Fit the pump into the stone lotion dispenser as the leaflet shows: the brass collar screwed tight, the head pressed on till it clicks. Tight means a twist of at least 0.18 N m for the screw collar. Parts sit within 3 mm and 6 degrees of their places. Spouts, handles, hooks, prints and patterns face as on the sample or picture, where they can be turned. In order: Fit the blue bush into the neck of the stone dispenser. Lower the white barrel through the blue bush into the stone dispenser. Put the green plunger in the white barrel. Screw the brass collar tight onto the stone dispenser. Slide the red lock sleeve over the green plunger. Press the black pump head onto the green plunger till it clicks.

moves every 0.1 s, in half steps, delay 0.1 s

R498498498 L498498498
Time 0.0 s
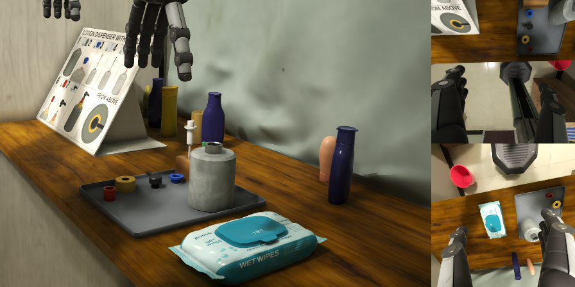C515 R481520428500600499450501587126t500425645i523574647m500574647r477574647e477427357 L422504514501600500550500414126t500576645i523426647m500426647r477426647e350419534

B502504500
B508515500
B515529500
B520540500
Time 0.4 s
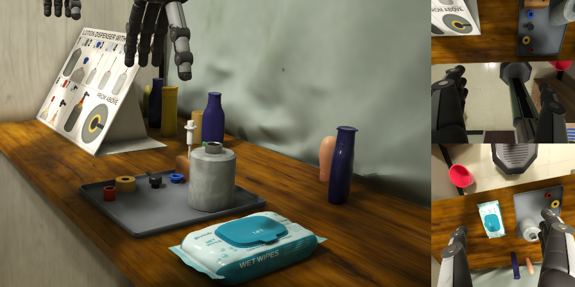C515 R481520431500600500450500587126t500425645i523574647m500574647r477574647e477427360 L422503516501600501550501414126t500576645i523426647m500426647r477426647e350419537

B524547500
B525549500
B523545500
B518536499
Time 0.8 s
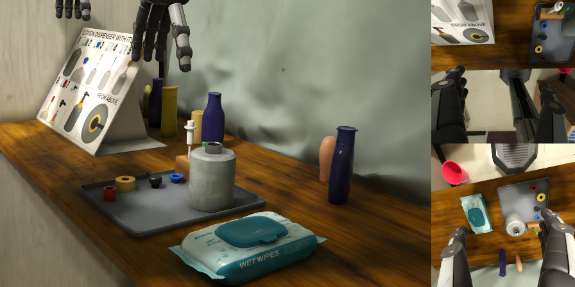C515 R479520457500600499450501586126t500425645i523574647m500574647r477574647e476427382 L420505543501600500551500414126t500576645i523426647m500426647r477426647e348420559

B511522499
B504509500
hold
hold
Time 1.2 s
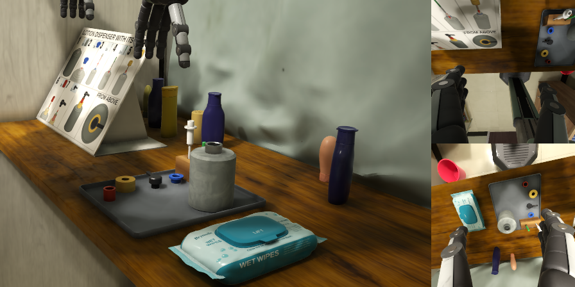C515 R478520465500600499450501587126t500425645i523574647m500574647r477574647e475427393 L419504551501600500550500414126t500576645i523426647m500426647r477426647e348419571

hold
hold
hold
hold
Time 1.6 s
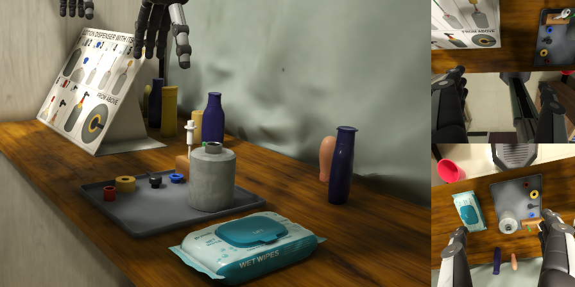C515 R479520464500600499450501587126t500425645i523574647m500574647r477574647e475427393 L420504550501600500550500414126t500576645i523426647m500426647r477426647e348419570

hold
hold
hold
hold
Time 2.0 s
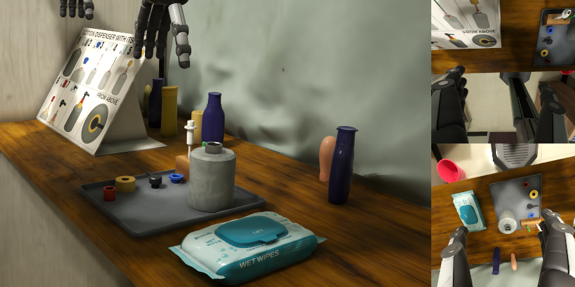C515 R478520465500600499450501587126t500425645i523574647m500574647r477574647e475427393 L420504550501600500550500414126t500576645i523426647m500426647r477426647e348419571

Ri500505498r500505498
Ri500514493r500514493
Ri500523487r500523487
hold
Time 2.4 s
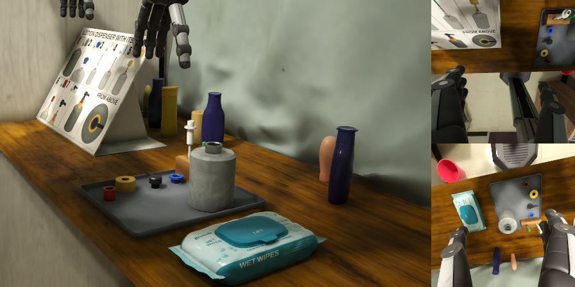C515 R479520465500600499450501587126t500425645i523582643m500574647r477582643e475427393 L420504551501600500550500414126t500576645i523426647m500426647r477426647e348419570

Ri500513491r500513491
Ri500509493r500509493
hold
hold
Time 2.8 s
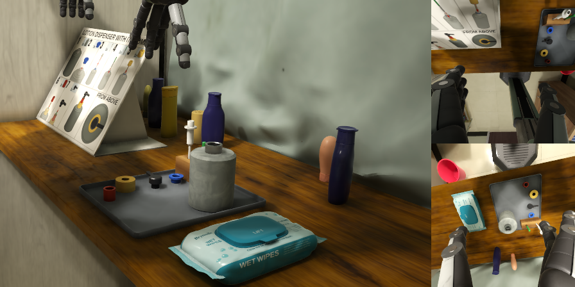C515 R478520465500600499450501587126t500424645i523601631m500574647r477601631e475427393 L420504550501600500550500414126t500576645i523426647m500426647r477426647e348419570

R498506510t500502500m500499500
R499516526t500505500m500495500
R500526544500498500500t500508500m500492500
R502534558500496500500t500510500m500490500
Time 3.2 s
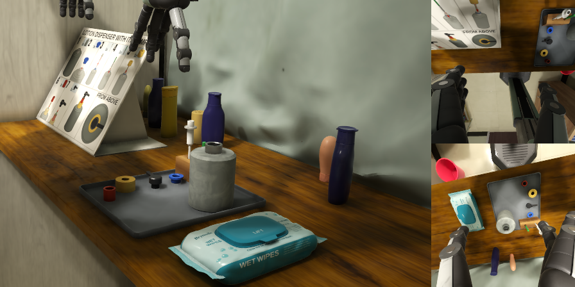C515 R479522468500600499450501587124t500428645i523603629m500570647r477603629e476427396 L420504550501600500550500414126t500576645i523426647m500426647r477426647e348419570

R503542570500496500500t500510500m500490500
R503546578502496500500t500509500m500490500
R503548580502494500500t500507499m500490499e504526586
R503548576502494498500t500506499m500489499
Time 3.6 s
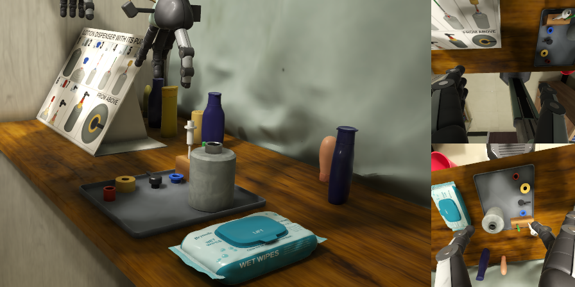C515 R480532485499600499447500585100t500439646i523603629m500557647r477603629e478432413 L420504551501600500550500414126t500576645i523426647m500426647r477426647e348419570

R501544572502496498500t500506500m500489500
R503538562502498500500t500507500m500489500
R502528546502498500500t500508500m500489500
R501518528t500509500m500489500
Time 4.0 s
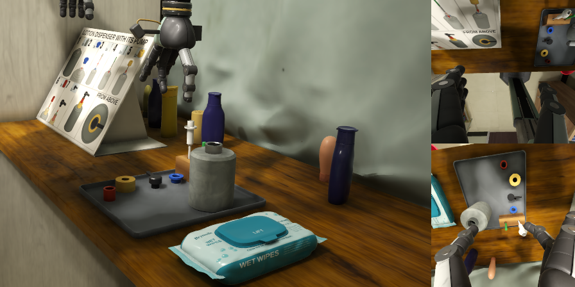C515 R481541500500600499445500583080t500446645i523603629m500544646r477603629e478438430 L420504551501600500550500414126t500576645i523426647m500426647r477426647e348419570

R501508512t500509500m500489500
Rt500509500m500495500
Rt500509500m500495500
Rt500509500
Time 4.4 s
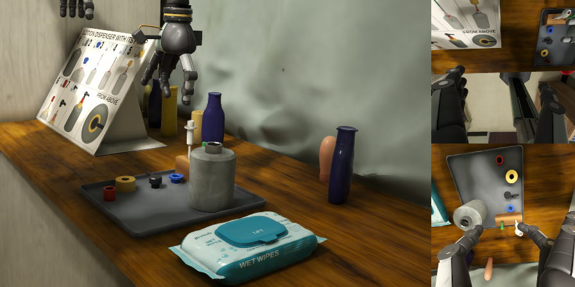C515 R481543503500600500444500583060t500456645i523603629m500534646r477603629e477441434 L420504550501600500550500414126t500576645i523426647m500426647r477426647e348419571

Rt500509500m500497500
Rt500500499
Rt500508499i500499501m500485497r500499501
Rt500502500i500500499m500499500r500500499
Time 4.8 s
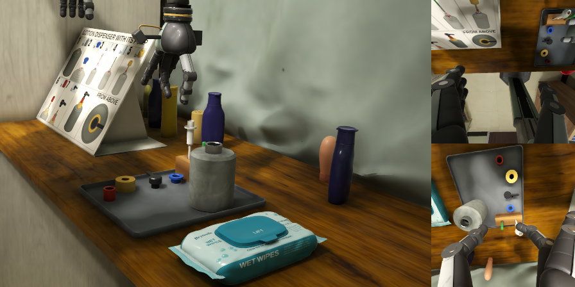C515 R481543503500600500444500583050t500462645i523603629m500530646r477603629e477441434 L420504551501600500550500414126t500576645i523426647m500426647r477426647e348419571

Rt500505500
Ri500501499r500501499
R498498496
Ri500503498r500503498
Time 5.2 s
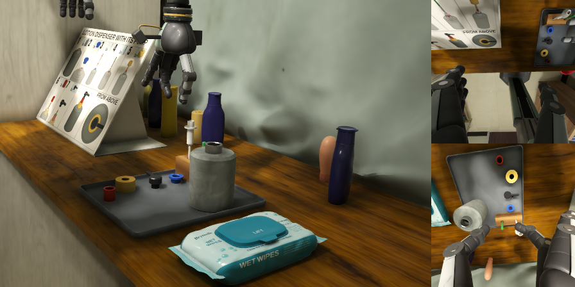C515 R481543503500600500444500583044t500467645i523600632m500529646r477600632e477441434 L420504551501600500550500414126t500576645i523426647m500426647r477426647e348419571

R498498496i500503497m500501500r500503497
Ri500502498r500502498
Ri500501499r500501499
hold
R500506500
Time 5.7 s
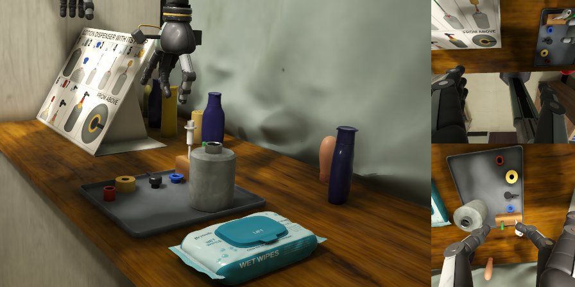C515 R481543503500600500444500583045t500468645i523603629m500530646r477603629e477441434 L420504551501600500550500414126t500576645i523426647m500426647r477426647e348419571

R500518506502498500500
R501542512504496496500
R501568518508494494500e505538524
R499588522510490492500
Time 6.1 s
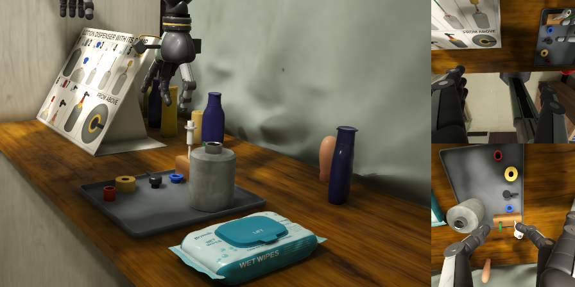C515 R481550505502600502443500582045t500468645i523603629m500530646r477603629e478444436 L420504550501600500550500414126t500576645i523426647m500426647r477426647e348419571

R501596522512488489500
R501598520514488489500
R501592516514490491500e507558518
R498576510510492494500e503552518
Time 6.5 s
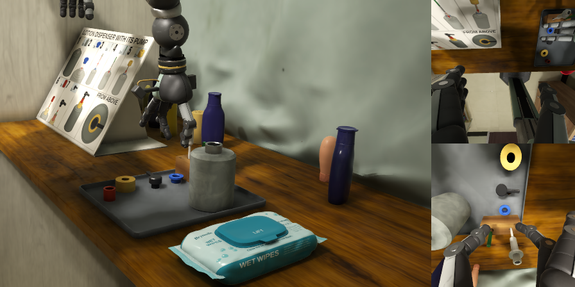C515 R481571511508599510436497577045t500468645i523603629m500530646r477603629e480456441 L420504551501600500550500414126t500576645i523426647m500426647r477426647e348419570

R498558504506494496500e501540514
R500534500e500526508
R500512500e500514504
hold
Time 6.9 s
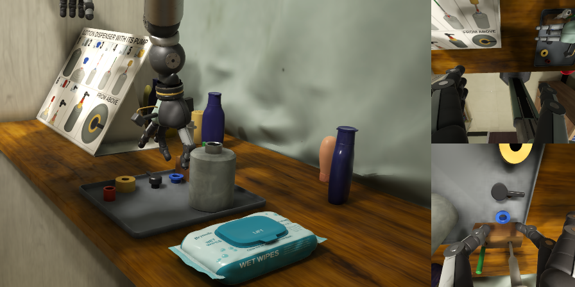C515 R482582513510599514433496574045t500468645i523603629m500530646r477603629e480464444 L420504551501600500550500414126t500576645i523426647m500426647r477426647e348419570

hold
R498498496
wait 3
R500508498
R502518500e502530504
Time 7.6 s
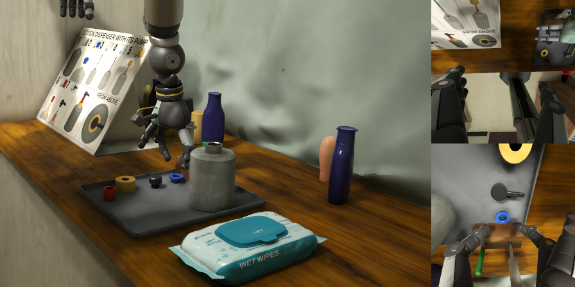C515 R481582513510599514433496574045t500468645i523603629m500530646r477603629e480465444 L420504551501600500550500414126t500576645i523426647m500426647r477426647e348419570

R502530500500500498500e504546502
R500536500e504552500
R500532498e506546496
R500522498e502536496
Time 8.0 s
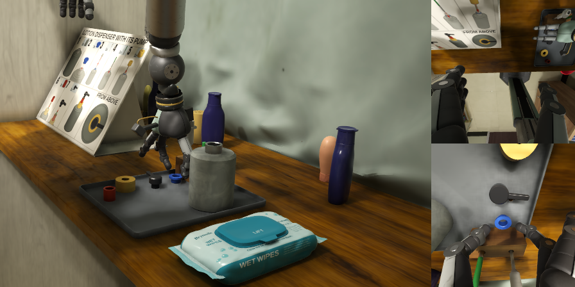C515 R482589513510599514433497574045t500468645i523603629m500530646r477603629e481472444 L420504551501600500550500414126t500576645i523426647m500426647r477426647e348419570

R500512496e500518500
hold
hold
hold
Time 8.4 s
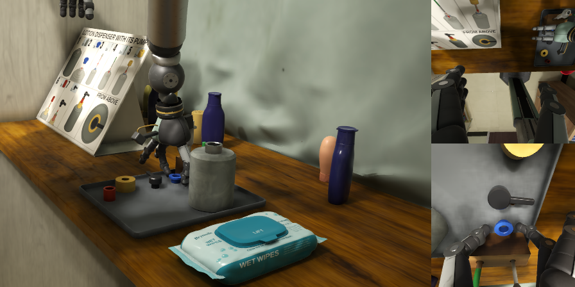C515 R482592513510598514433497574045t500468645i523603629m500530646r477603629e481477443 L420504551501600500550500414126t500576645i523426647m500426647r477426647e348419571

Rt500503500m500497500
Rt500505500m500495500
Rt500505500
Rt500505500m500495500
Rt500505500m500495500
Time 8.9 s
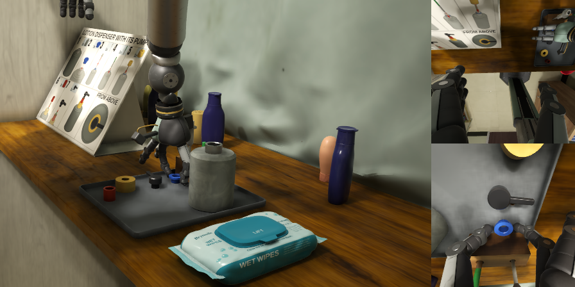C515 R482592513510598514433497574036t500472645i523603629m500526646r477603629e481477443 L420504551501600500550500414126t500576645i523426647m500426647r477426647e348419571

Rt500505500m500495500
Rt500505500m500495500
Rt500502499i500499501m500496499r500499501
Rt500505498i500495504m500491497r500495504
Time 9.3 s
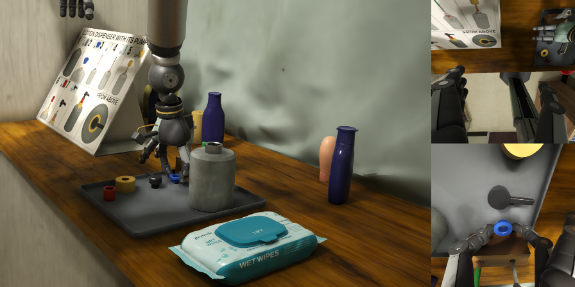C515 R482592513510598514433497574030t500475645i523602629m500523647r477602629e481477443 L420504551501600500550500414126t500576645i523426647m500426647r477426647e348419571

Rt500508497i500494505m500486495r500494505
R500488498i500494505m500487496r500494505
R498472498t500509498i500494505m500487496r500494505
R502448494i500494505r500494505
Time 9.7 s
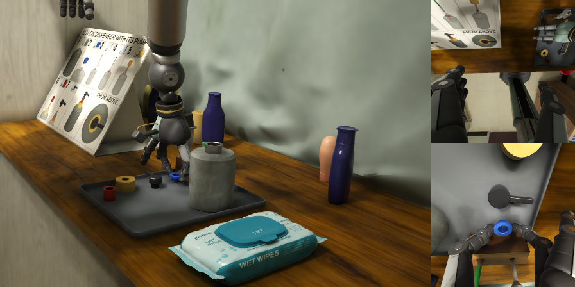C515 R482590513511598514433497574028t500476645i523596634m500522646r477596634e481476443 L420504551501600500550500414126t500576645i523426647m500426647r477426647e348419571

R505426488i500493505r500493505
R513412475
R524408459e514436447
R532416445i500496502r500496502e513438437
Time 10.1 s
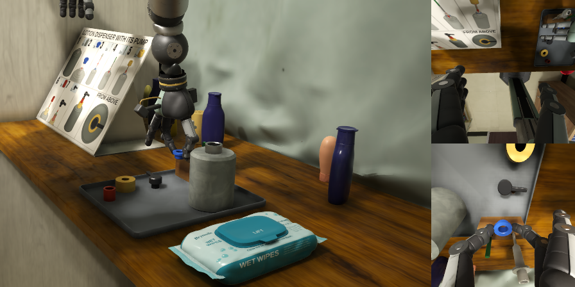C515 R484574510511598514433497574028t500476645i523589640m500522646r477589640e483467437 L419504551501600500550500414126t500576645i523426647m500426647r477426647e348419571

R539422434e513446427
R543432430i500496502r500496502e511456423
R545440426i500495503r500495503e507462424
R545448426e503466424
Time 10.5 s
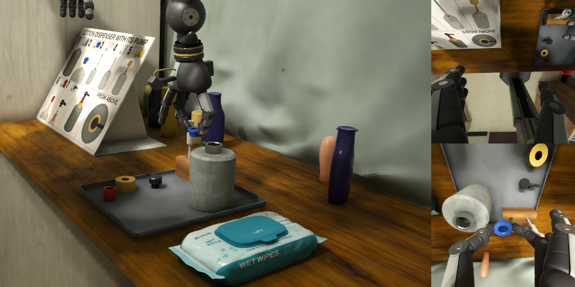C515 R493558496511598514433496574028t500476645i523585642m500522646r477585642e486454421 L420504550501600500550500414126t500576645i523426647m500426647r477426647e348419571

R541462432
R534478447
R521500465
R507510484
